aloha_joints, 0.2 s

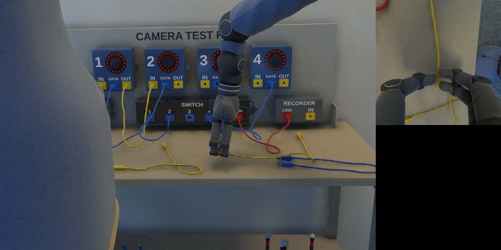R joints 99 61 -125 106 -59 2 -31, 674 -443 833, 0 12 -99, -96 29 4, 3, tips 0 -15 160, 15 9 161, -15 12 162. Torso joints 754. Camera -500 -284 1294, 95 -5 -30, -6 -100 -3
[1.737, 1.066, -2.182, 1.842, -1.022, 0.039, -0.535, 0.02, 0.000, -0.015, 0.160, 0.015, 0.009, 0.161, -0.015, 0.012, 0.162, 0.754]

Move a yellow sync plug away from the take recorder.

[1.688, 1.061, -2.148, 1.825, -1.009, 0.021, -0.542, 0.00, 0.000, 0.005, 0.146, 0.015, -0.006, 0.151, -0.015, -0.006, 0.151, 0.754]
